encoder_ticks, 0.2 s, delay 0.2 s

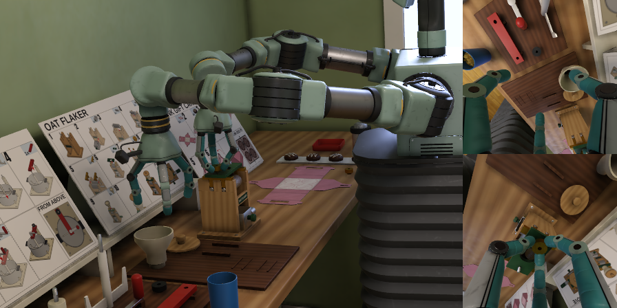R joints 106 -6 -103 60 -102 104 -145, 546 85 186, 0 0 -100, 100 -8 0, 20, tips 0 -17 146, 15 9 146, -17 9 146. L joints 110 47 -108 70 -112 111 -19, 574 388 199, 0 -1 -100, 100 -8 0, 105, tips 0 61 147, 53 -30 146, -52 -30 146. Torso joints 376. Base. Camera 17 1798 670, 27 -93 -25, -96 -25 -9
3256,1984,878,2730,891,3228,400,20,0,-17,146,15,9,146,-17,9,146,3298,2577,821,2845,770,3314,1830,105,0,61,147,53,-30,146,-52,-30,146,376,0,0,2048

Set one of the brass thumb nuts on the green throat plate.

3245,1986,897,2733,865,3242,956,4,0,-8,142,2,2,140,-2,1,138,3298,2577,820,2844,771,3314,1829,106,0,61,147,53,-31,146,-53,-30,146,376,0,0,2048
